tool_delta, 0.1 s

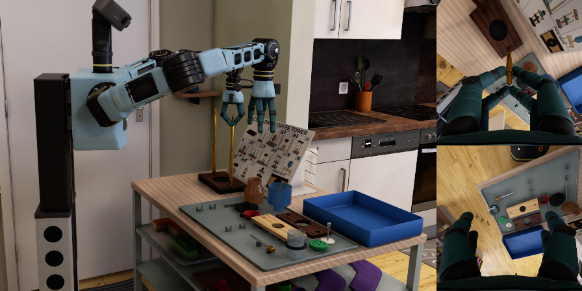R 136 296 1528, 0 100 0, -17 0 98, 112, tips 19 -66 131, 19 66 131, -19 66 131, -19 -66 131. L 65 392 2046, 0 100 0, 98 0 -17, 5, tips 19 10 130, 19 -11 130, -19 -4 128, -19 5 128. Base. Camera 1509, 1 23 97, 100 -3 0

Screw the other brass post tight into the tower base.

R500500500 L503489499500500573495t500476486i500537473m500530477r500470477
